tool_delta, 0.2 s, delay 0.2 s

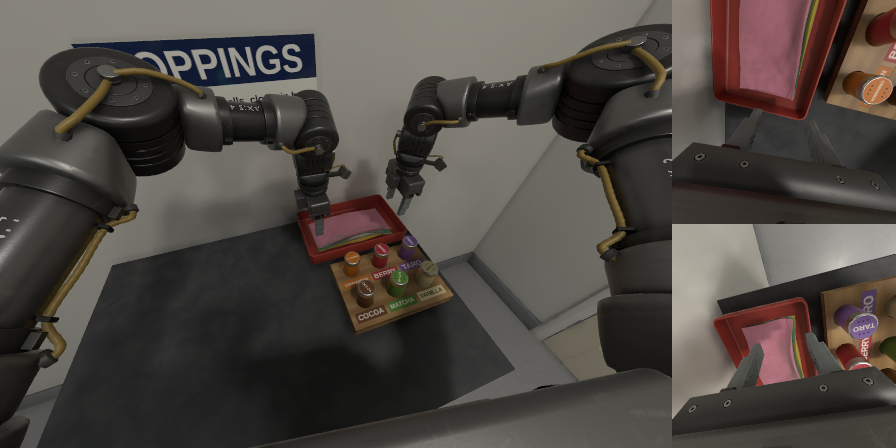R 176 433 506, -3 100 8, 32 9 -94, 60. L -55 432 429, -3 100 8, 32 9 -94, 60. Base. Head -9 46. Camera 569, 0 72 70, 100 0 0

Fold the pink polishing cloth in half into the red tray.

R520512455495500500523 L455513456494500500523 B500500500
